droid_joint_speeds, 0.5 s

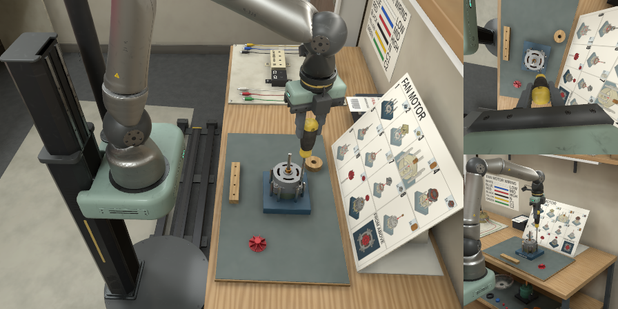R joints -29 10 -45 103 9 71 -124, 469 -75 260, 0 2 -100, 96 28 1, 31. Torso joints 470. Base. Camera 342 -717 802, -5 72 -69, 100 5 -2

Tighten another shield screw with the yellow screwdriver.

[-0.02, 0.01, -0.03, -0.02, 0.00, 0.03, -0.81, 0.80, -0.001, 0.000, 0.000, 0.000]
